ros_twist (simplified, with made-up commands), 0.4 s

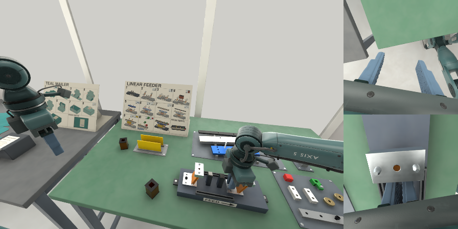R 428 -136 58, 0 0 -100, -99 -16 0, 8. L 327 413 235, 1 0 -100, -43 -90 0, 58. Base. Head 11 31. Camera 117 18 512, 84 17 -52, 20 -98 0

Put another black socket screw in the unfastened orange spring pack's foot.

right_twist: {linear: {x: 0.001, y: 0.000, z: 0.000}, angular: {x: -0.01, y: -0.01, z: -0.54}}
right_gripper: {position: 0.023}
left_twist: {linear: {x: 0.000, y: 0.000, z: 0.000}, angular: {x: 0.00, y: 0.00, z: 0.00}}
left_gripper: {position: 0.058}
cmd_vel: {linear: {x: 0.000, y: 0.000}, angular: {z: 0.000}}
head: {pan: 0.00, tilt: 0.00}
